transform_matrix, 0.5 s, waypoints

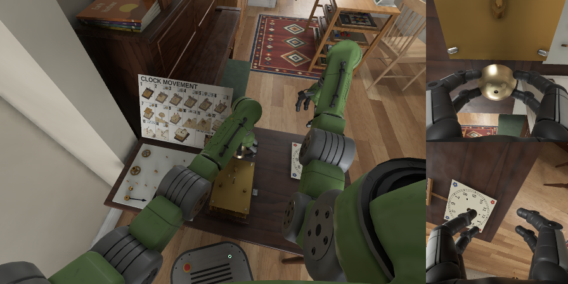R 521 -501 204, 0 0 -100, 100 0 0, 69, tips 18 -43 146, 18 43 147, -18 43 147, -18 -43 147. L 482 -213 91, 2 -3 -100, 44 90 -2, 48, tips 18 32 133, 18 -32 132, -18 -34 134, -18 32 131. Base. Camera 104 -19 761, 55 -12 -82, -21 -98 0
right matrix: 0.000 1.000 0.000 0.521 1.000 0.000 0.002 -0.501 0.002 0.000 -1.000 0.204; gripper: 0.069; thumb: 0.018 -0.043 0.146; index: 0.018 0.043 0.147; middle: -0.018 0.043 0.147; ring: -0.018 -0.043 0.147
left matrix: -0.900 0.435 0.021 0.482 0.435 0.900 -0.031 -0.213 -0.032 -0.019 -0.999 0.091; gripper: 0.048; thumb: 0.018 0.032 0.133; index: 0.018 -0.032 0.132; middle: -0.018 -0.034 0.134; ring: -0.018 0.032 0.131
base: 0.000 0.000 0.000

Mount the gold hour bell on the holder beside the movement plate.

right ring: -0.018 -0.044 0.147
left matrix: -0.900 0.435 0.021 0.482 0.435 0.900 -0.031 -0.213 -0.033 -0.019 -0.999 0.086; gripper: 0.033; thumb: 0.018 0.030 0.133; index: 0.018 -0.026 0.130; middle: -0.018 -0.029 0.133; ring: -0.018 0.026 0.128
